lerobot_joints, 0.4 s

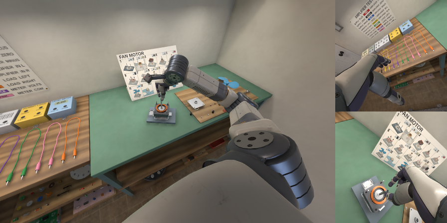R joints 43 58 -28 126 49 -96 54, 509 -290 154, 2 5 -100, 98 -19 1, 7, tips 14 31 125, 16 62 125, 7 44 72, -10 39 64, -21 39 58. L joints 89 97 -51 126 94 -89 31, 380 400 304, 0 0 -100, -100 0 0, 96, tips 15 12 123, 21 -106 124, 4 -106 125, -13 -107 122, -28 -104 102. Torso joints 618. Base. Camera 115 -47 530, 55 -40 -73, -59 -81 0
{"right_j1.pos": 43.2, "right_j2.pos": 57.5, "right_j3.pos": -27.6, "right_j4.pos": 125.7, "right_j5.pos": 49.4, "right_j6.pos": -96.5, "right_j7.pos": 54.2, "right_grip.pos": 7, "right_thumb_x.pos": 14.4, "right_thumb_y.pos": 30.9, "right_thumb_z.pos": 124.6, "right_index_x.pos": 15.6, "right_index_y.pos": 62.4, "right_index_z.pos": 125.3, "right_middle_x.pos": 6.5, "right_middle_y.pos": 43.8, "right_middle_z.pos": 72.2, "right_ring_x.pos": -9.9, "right_ring_y.pos": 39.3, "right_ring_z.pos": 63.6, "right_little_x.pos": -21.5, "right_little_y.pos": 39.0, "right_little_z.pos": 57.6, "left_j1.pos": 89.3, "left_j2.pos": 96.5, "left_j3.pos": -50.8, "left_j4.pos": 126.5, "left_j5.pos": 94.2, "left_j6.pos": -89.0, "left_j7.pos": 31.4, "left_grip.pos": 100, "left_thumb_x.pos": 15.1, "left_thumb_y.pos": 12.0, "left_thumb_z.pos": 123.1, "left_index_x.pos": 21.1, "left_index_y.pos": -105.7, "left_index_z.pos": 124.2, "left_middle_x.pos": 4.0, "left_middle_y.pos": -106.2, "left_middle_z.pos": 125.3, "left_ring_x.pos": -12.5, "left_ring_y.pos": -106.9, "left_ring_z.pos": 121.5, "left_little_x.pos": -28.1, "left_little_y.pos": -104.4, "left_little_z.pos": 102.2, "t1.pos": 618.4, "forward.pos": 0.0, "left.pos": 0.0, "turn_left.pos": 0.0}

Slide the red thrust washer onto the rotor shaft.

{"right_j1.pos": 43.6, "right_j2.pos": 57.4, "right_j3.pos": -27.6, "right_j4.pos": 125.6, "right_j5.pos": 49.6, "right_j6.pos": -96.8, "right_j7.pos": 54.1, "right_grip.pos": 8, "right_thumb_x.pos": 14.4, "right_thumb_y.pos": 31.7, "right_thumb_z.pos": 124.6, "right_index_x.pos": 15.5, "right_index_y.pos": 62.3, "right_index_z.pos": 125.3, "right_middle_x.pos": 6.5, "right_middle_y.pos": 43.8, "right_middle_z.pos": 74.2, "right_ring_x.pos": -9.9, "right_ring_y.pos": 40.4, "right_ring_z.pos": 65.9, "right_little_x.pos": -21.5, "right_little_y.pos": 39.6, "right_little_z.pos": 58.7, "left_j1.pos": 89.3, "left_j2.pos": 96.5, "left_j3.pos": -50.8, "left_j4.pos": 126.5, "left_j5.pos": 94.2, "left_j6.pos": -89.0, "left_j7.pos": 31.4, "left_grip.pos": 100, "left_thumb_x.pos": 15.1, "left_thumb_y.pos": 12.0, "left_thumb_z.pos": 123.1, "left_index_x.pos": 21.1, "left_index_y.pos": -105.7, "left_index_z.pos": 124.2, "left_middle_x.pos": 4.0, "left_middle_y.pos": -106.2, "left_middle_z.pos": 125.3, "left_ring_x.pos": -12.5, "left_ring_y.pos": -106.9, "left_ring_z.pos": 121.5, "left_little_x.pos": -28.1, "left_little_y.pos": -104.4, "left_little_z.pos": 102.2, "t1.pos": 618.4, "forward.pos": 0.0, "left.pos": -0.1, "turn_left.pos": 0.0}
